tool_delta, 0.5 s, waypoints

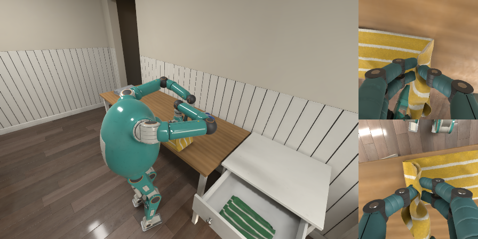R 19 695 947, 0 100 -1, -63 1 78, 0, tips 0 -8 143, 12 9 145, -12 8 145. L 114 693 1046, 0 100 -1, 78 -1 -62, 0, tips 0 8 144, 12 -9 146, -12 -9 146. Base. Camera 1666, 2 52 85, 100 -5 0

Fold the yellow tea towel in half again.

R501500500t500507497i500493497m500494497 L499500500500500500499t500491496i500508497m500508497 B478577499
